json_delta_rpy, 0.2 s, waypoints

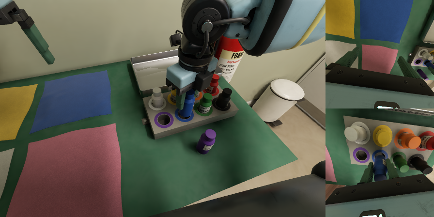R 459 -132 95, -1 0 -100, 43 -90 -1, 35. L 537 227 221, 0 0 -100, 0 -100 0, 110. Base. Head -12 52. Camera 221 -16 389, 60 -13 -79, -21 -98 0

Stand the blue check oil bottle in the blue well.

{"right": {"position": {"x": 2.4, "y": 1.5, "z": -6.0}, "rotation": {"roll": -0.2, "pitch": -0.1, "yaw": 0.3}, "grip": 0.21}, "base": {"forward": -0.4, "left": -0.1, "turn_left": 0.0}}
